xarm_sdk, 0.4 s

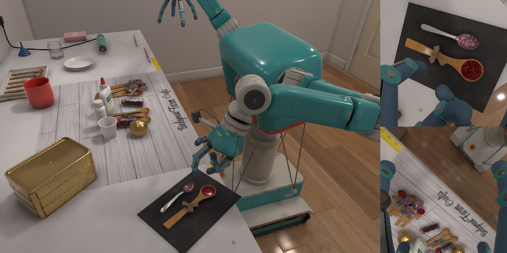R 352 -180 270, 0 0 -100, 0 100 0, 126, tips 0 -73 123, 72 0 123, 0 72 123, -72 0 123. L 465 494 104, 41 1 -91, 3 -100 0, 66, tips 0 97 106, 33 0 123, 0 17 79, 3 0 115. Camera 656 960 599, -24 -78 -58, -95 30 0
right.set_servo_cartesian([351.7, -180.3, 269.6, 179.9, 0.0, -180.0])
right.set_gripper_position(850)
right.move_thumb(0.0, -72.6, 123.2)
right.move_index(72.4, 0.0, 123.3)
right.move_middle(0.0, 72.4, 123.3)
right.move_ring(-72.4, 0.0, 123.3)
left.set_servo_cartesian([464.8, 493.6, 104.2, -179.9, -24.3, 1.8])
left.set_gripper_position(447)
left.move_thumb(0.0, 97.0, 106.0)
left.move_index(33.0, 0.0, 123.1)
left.move_middle(0.0, 17.3, 79.2)
left.move_ring(2.8, 0.0, 114.9)

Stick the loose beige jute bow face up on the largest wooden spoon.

right.set_servo_cartesian([351.9, -180.3, 269.4, 179.9, 0.0, -180.0])
left.set_servo_cartesian([436.5, 476.8, 142.4, -180.0, -24.2, 1.9])
left.set_gripper_position(448)
left.move_thumb(0.0, 98.0, 105.1)
left.move_index(33.2, 0.0, 123.0)
left.move_middle(0.0, 17.2, 79.2)
left.move_ring(2.8, 0.0, 115.1)
